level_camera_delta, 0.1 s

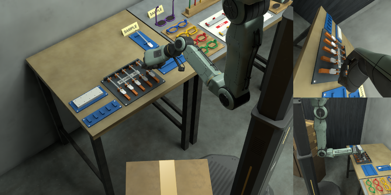R -32 1271 1307, -13 90 42, -99 -9 -10, 0, tips 22 48 128, 25 63 131, 8 53 78, -13 50 69. Base. Camera 1324, -3 75 66, 100 5 0

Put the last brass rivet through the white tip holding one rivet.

R499500500502495483500t501503498i501496498m500500500r500500500
